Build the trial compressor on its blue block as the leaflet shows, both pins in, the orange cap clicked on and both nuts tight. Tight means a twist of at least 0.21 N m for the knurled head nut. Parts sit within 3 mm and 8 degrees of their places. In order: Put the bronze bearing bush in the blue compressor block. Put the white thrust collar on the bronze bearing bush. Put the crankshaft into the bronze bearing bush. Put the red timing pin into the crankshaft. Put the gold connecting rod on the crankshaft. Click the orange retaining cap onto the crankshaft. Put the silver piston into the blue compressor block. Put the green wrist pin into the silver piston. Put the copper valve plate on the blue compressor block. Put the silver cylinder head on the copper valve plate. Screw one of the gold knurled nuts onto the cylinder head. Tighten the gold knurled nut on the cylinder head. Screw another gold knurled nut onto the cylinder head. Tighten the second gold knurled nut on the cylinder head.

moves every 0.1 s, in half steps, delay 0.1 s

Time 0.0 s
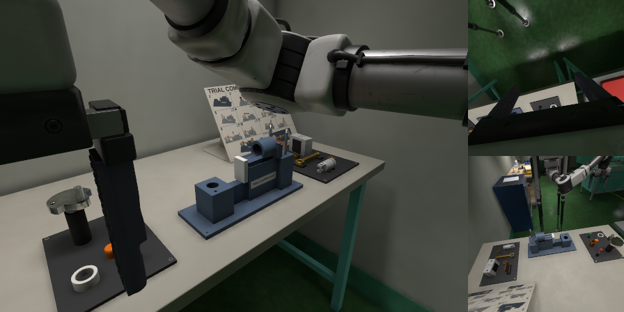C522 R475525265500600500419500442110e516503336

hold
B503499500
B512495500
B525489500
B538483500
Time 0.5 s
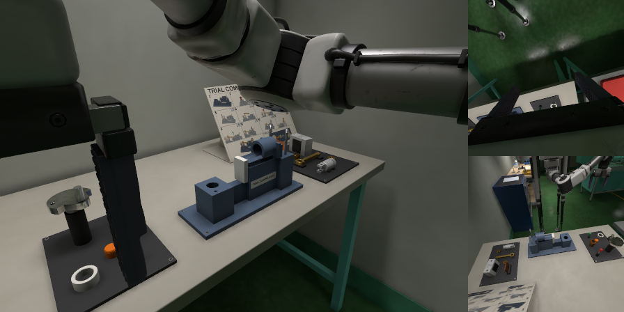C522 R474525267500600500419500442110e516503338

B548479501
B555476501
B560474501
B561473500
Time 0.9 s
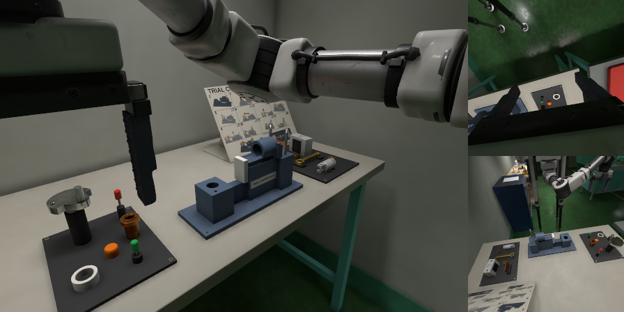C522 R469525289500600500419500442110e511503357

B560474500
B555476500
B548479501
B538483501
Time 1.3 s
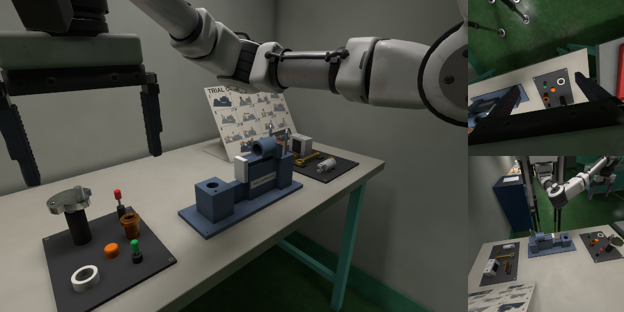C522 R464525315500600500419500442110e506503383

B527488500
B514494500
hold
hold
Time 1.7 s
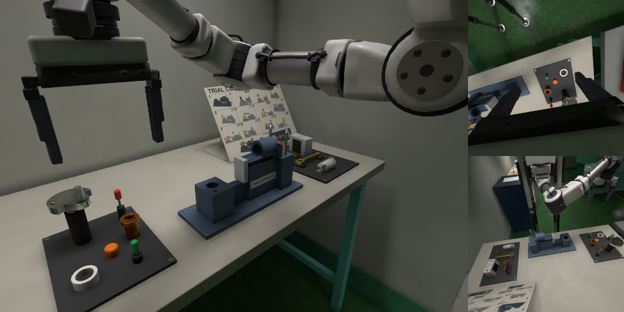C522 R461525325500600499419500442110e503503396

hold
hold
hold
hold
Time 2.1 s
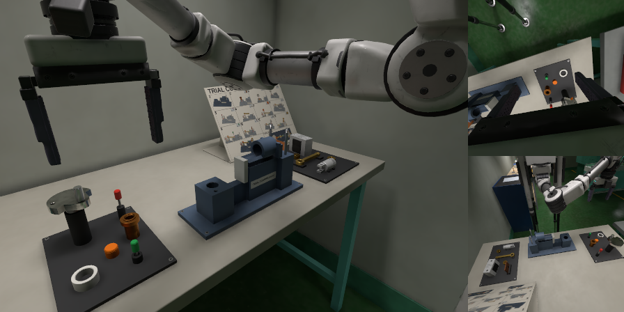C522 R461525324500600500419500442110e503503395

hold
R498478505500504500500e508468508
R493464514500510500491e517440515
R485488532500522500500e532440526
R479530548500532500484e547452535
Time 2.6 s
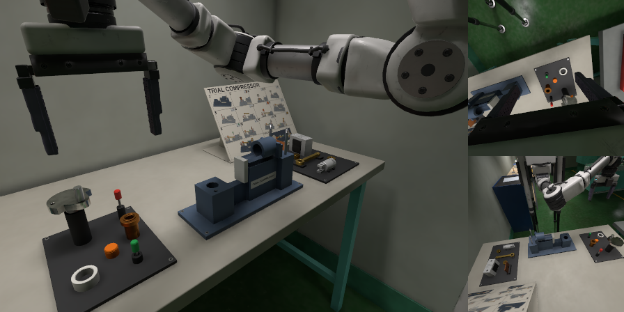C522 R461521326500600500417500444110e504497397

R472558559500538500500e557450539
R472566559500540500489e551448529
R474568558500540500500e540476524
R472570559500540500492e528508521
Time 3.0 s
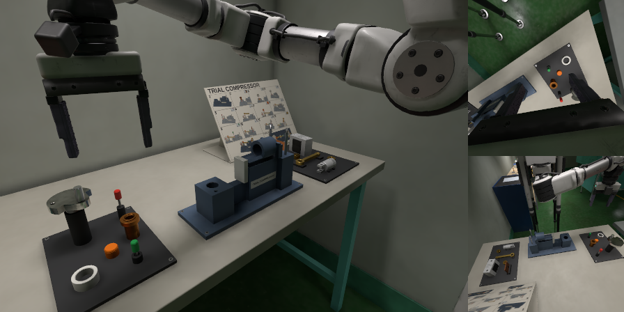C522 R456530336501600500406501467087e514487403

R472570559498540501500
R472570559500540500493
R472568559501540502500
R472570559501540502492
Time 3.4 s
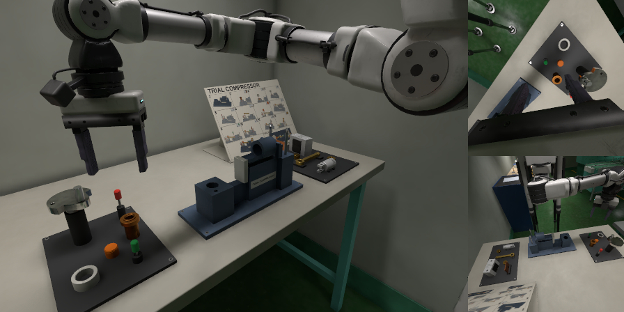C522 R450545348501600499400501495071e518491407

R472570559500540500500e510532509
R473570556500538500497e507532506
R476576547501532502500e504534505
R482580535501526502500
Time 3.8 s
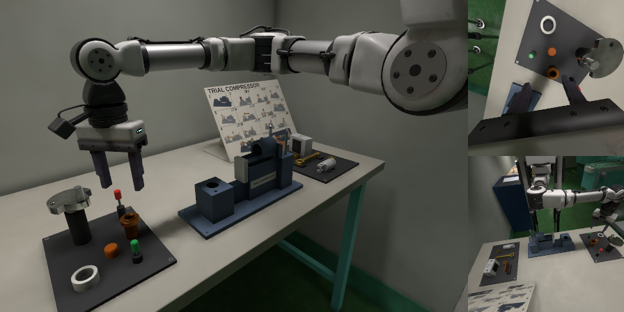C522 R445559360501600499403501523060e520498409

R491566521
R497546508
R500522500500500500500
R499510498
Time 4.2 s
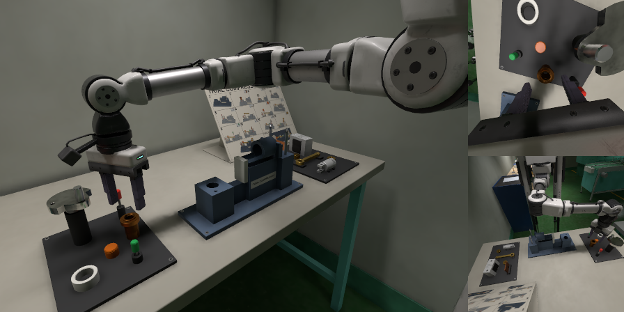C522 R442573365500600500406500534060e521505409

R500502500
hold
hold
R499518498
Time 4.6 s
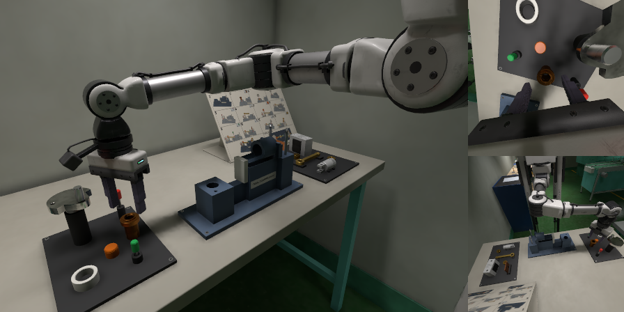C522 R442574365500600499406501534060e521506409

R499534498503500501500e500510500
R501540497e494512496
R500530500
R500516500
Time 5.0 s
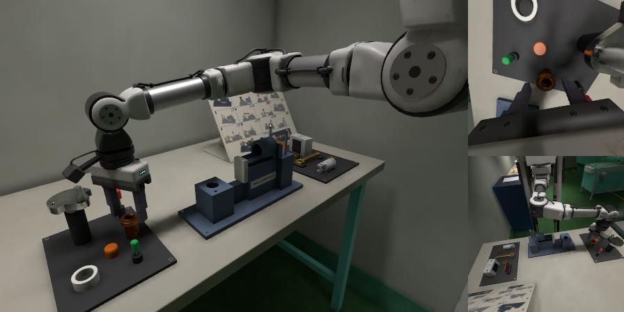C522 R443580365500600501406500534060e520508409

hold
hold
R500500500500500500467
hold
hold
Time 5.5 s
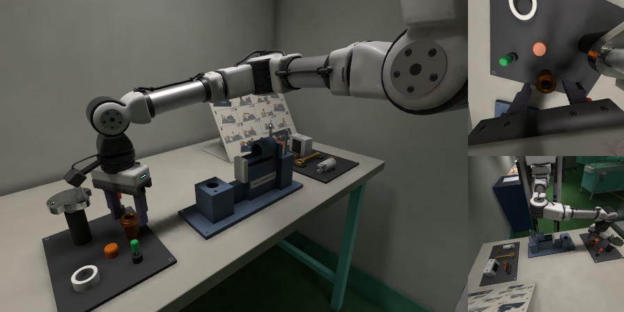C522 R443581365500600501406500534060e520509409

hold
hold
hold
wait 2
R500474500
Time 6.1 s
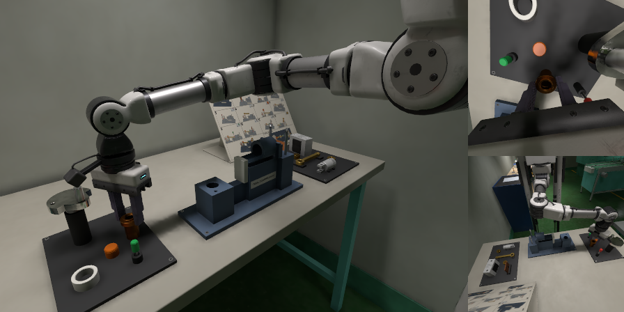C522 R443581365500600501406500534039e520509409

R505448502
R527424513e529460518
R554420525e553456530
R576428538e581458538
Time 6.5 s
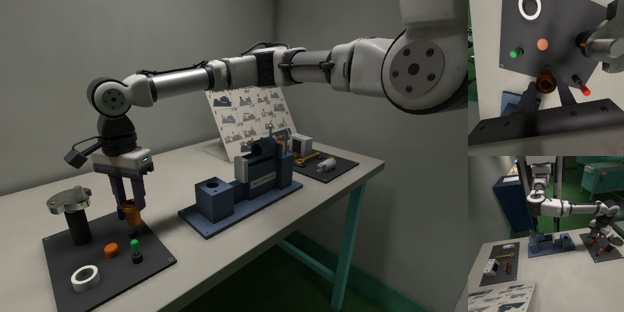C522 R446571367500600501406500534039e522505410

R592444544e596470538
R598454548e605472535
R600456548e609474529
R600454548e612472521
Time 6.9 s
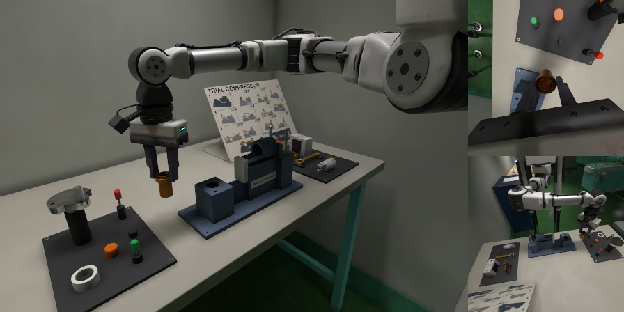C522 R464559375499600501406499534039e541498418

R599458546e614478514
R588480541e603494508
R574502537e585502502
R546522522e549510499
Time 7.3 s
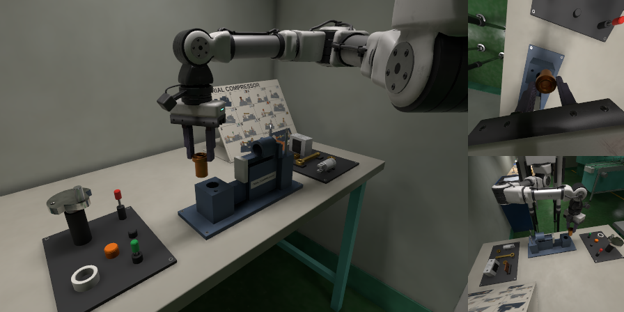C522 R483553384500600500406499534039e563494421

R518528508e520512501
R502520499
R498510501
R500504500
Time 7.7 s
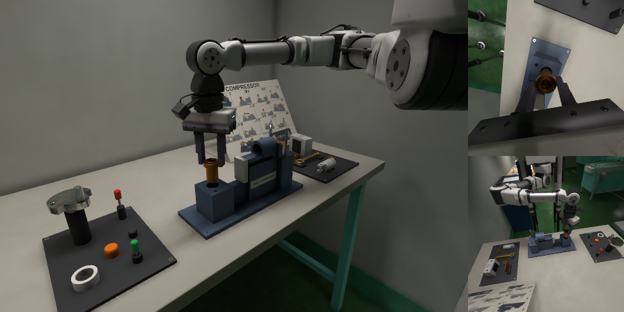C522 R487558386500600500406500534039e570496421

R500502500
hold
hold
hold
R500508500
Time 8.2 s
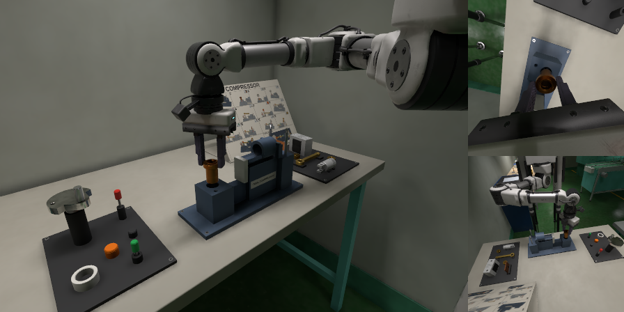C522 R487558386500600500406500534039e570496421

R500516500
R500520500
R500518500
R500524500
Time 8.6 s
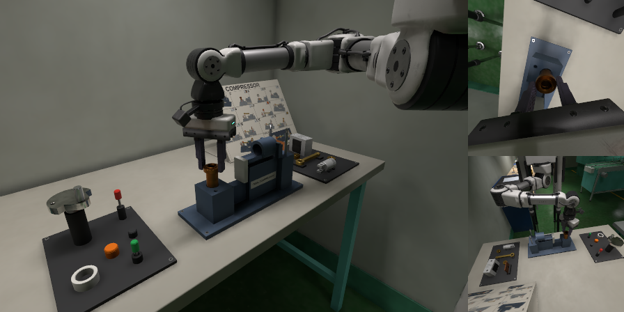C522 R487562386500600500406500534039e570498421

R500532500
R500534500
R500532500
R500524500
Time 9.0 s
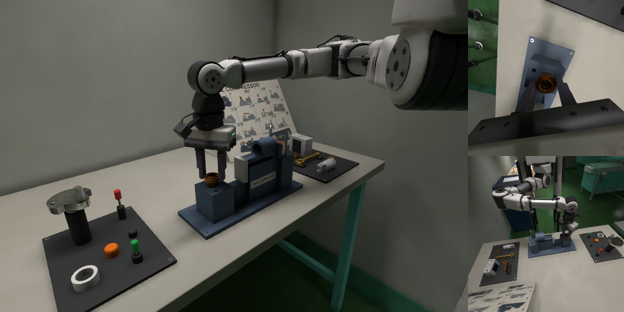C522 R487568386500600500406500534039e569501421

R500516500e497502503
R500508500
hold
hold
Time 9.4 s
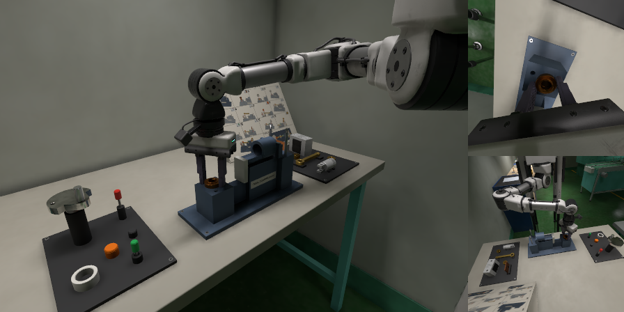C522 R487571386500600500406500534039e569503421

R500502500500500500515
hold
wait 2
R500502500
hold
